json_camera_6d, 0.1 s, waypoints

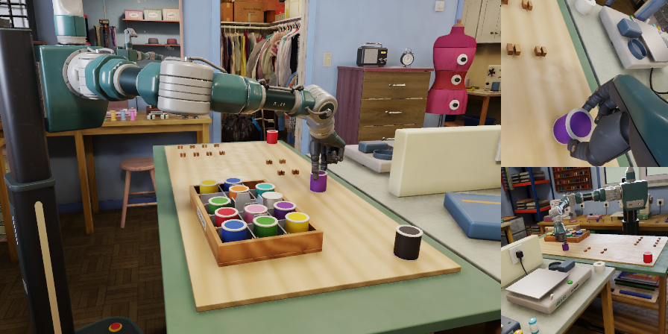R 187 15 1024, -2 96 28, 50 -24 83, 25, tips 15 18 124, 15 73 125, 7 44 71, -10 40 63, -21 39 57. Base. Camera 369, 1 -96 -29
{"arm": {"position": [0.187, 0.015, 1.024], "rotation": [-0.867, -0.162, 0.471, 0.498, -0.235, 0.835], "gripper": 0.025, "thumb": [0.015, 0.018, 0.124], "index": [0.015, 0.073, 0.125], "middle": [0.007, 0.044, 0.071], "ring": [-0.010, 0.040, 0.063], "little": [-0.021, 0.039, 0.057]}, "base": [0.000, 0.000, 0.000]}

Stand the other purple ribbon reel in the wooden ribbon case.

{"arm": {"position": [0.187, -0.004, 1.017], "rotation": [-0.862, -0.161, 0.480, 0.506, -0.236, 0.830], "gripper": 0.010, "thumb": [0.016, 0.039, 0.120], "index": [0.017, 0.054, 0.121], "middle": [0.007, 0.044, 0.067], "ring": [-0.010, 0.040, 0.059], "little": [-0.020, 0.039, 0.056]}, "base": [0.000, 0.000, -0.001]}
